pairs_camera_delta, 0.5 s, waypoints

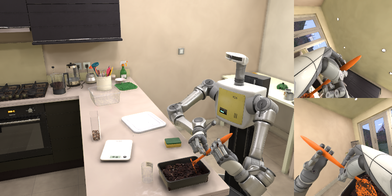R 276 268 1124, 28 75 -61, -74 -24 -63, 0, tips 18 40 122, 20 62 124, 7 49 68, -11 46 60. L 327 203 1086, -28 -70 66, 74 27 61, 6, tips 17 -41 132, 26 -63 134, 7 -63 135, -11 -63 131. Base. Camera 791, -2 -94 -34

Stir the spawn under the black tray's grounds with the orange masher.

R: position x=-58 y=+7 z=-10 rotation rx=-0.2 ry=-0.1 rz=-0.1 thumb thumb_x=+2 thumb_y=+12 thumb_z=-4 index index_x=+2 index_y=-14 index_z=-7 middle middle_x=+0 middle_y=+0 middle_z=+0 ring ring_x=+0 ring_y=+0 ring_z=+0 | L: position x=-57 y=+7 z=-11 rotation rx=+0.0 ry=+0.2 rz=+0.1 grip=-6 thumb thumb_x=-7 thumb_y=-33 thumb_z=-17 index index_x=-4 index_y=+18 index_z=-8 middle middle_x=-1 middle_y=+9 middle_z=-5 ring ring_x=-1 ring_y=+4 ring_z=-1 | base forward=+0 left=+0 turn_left=+0.0
